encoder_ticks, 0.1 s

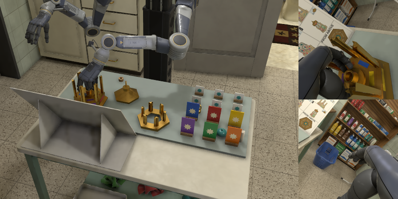R joints 96 32 -44 113 66 -79 -29, 421 -431 1004, 42 5 -90, 90 9 43, 96, tips 15 -12 123, 21 106 124, 4 106 125, -13 107 122, -28 104 102. L joints 5 71 -78 70 42 -64 39, 586 -83 913, 5 2 -100, -88 47 -3, 39, tips 15 -20 124, 24 -74 126, 6 -73 125, -10 -42 60, -22 -41 54. Torso joints 569. Base. Camera 1598 583 1813, -73 -27 -63, -35 94 1
3137,2412,1542,3331,2797,1145,1720,96,15,-12,123,21,106,124,4,106,125,-13,107,122,-28,104,102,2103,2852,1166,2847,2531,1317,2487,39,15,-20,124,24,-74,126,6,-73,125,-10,-42,60,-22,-41,54,569,0,0,2048

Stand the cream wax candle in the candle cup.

3137,2412,1542,3331,2797,1145,1720,96,15,-12,123,21,106,124,4,106,125,-13,107,122,-28,104,102,2102,2854,1168,2848,2532,1315,2487,40,15,-19,124,24,-74,126,7,-74,125,-10,-42,62,-21,-39,58,569,0,0,2048
